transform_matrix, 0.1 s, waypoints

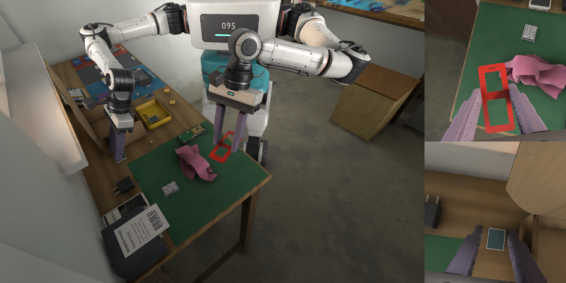R 570 -318 37, 33 -28 -90, -64 -77 0, 43. L 544 62 128, 32 -12 -94, -34 -94 0, 47. Base. Camera 934 148 584, -64 -20 -74, -23 97 -7
right matrix: 0.690 -0.642 0.335 0.570 -0.578 -0.767 -0.279 -0.318 0.435 -0.001 -0.900 0.037; gripper: 0.043
left matrix: 0.883 -0.340 0.323 0.544 -0.318 -0.940 -0.121 0.062 0.345 0.004 -0.939 0.128; gripper: 0.047
base: 0.000 0.000 0.000

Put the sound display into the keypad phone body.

right matrix: 0.690 -0.643 0.333 0.569 -0.580 -0.766 -0.278 -0.322 0.433 -0.001 -0.901 0.018
left gripper: 0.039
